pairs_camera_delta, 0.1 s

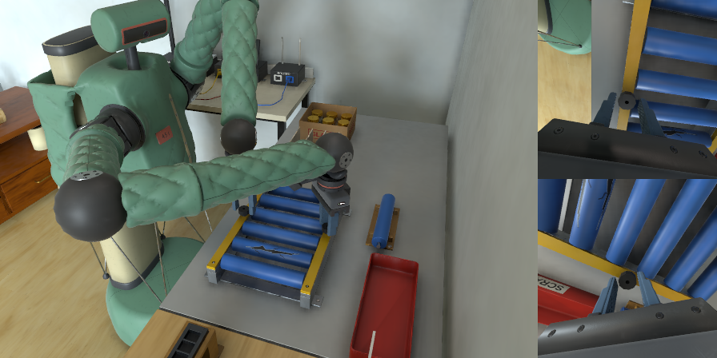R 146 114 1043, 2 83 55, -32 -52 79, 35. L -65 74 1110, 3 83 56, 91 21 -36, 39. Base. Camera 760, -3 -83 -55

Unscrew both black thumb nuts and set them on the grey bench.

R: position x=-1 y=-2 z=-1 rotation rx=+0.1 ry=+0.2 rz=+0.3 grip=+4 | L: position x=-1 y=-1 z=+0 rotation rx=+0.0 ry=+0.1 rz=+0.2 | base forward=+0 left=+0 turn_left=+0.0
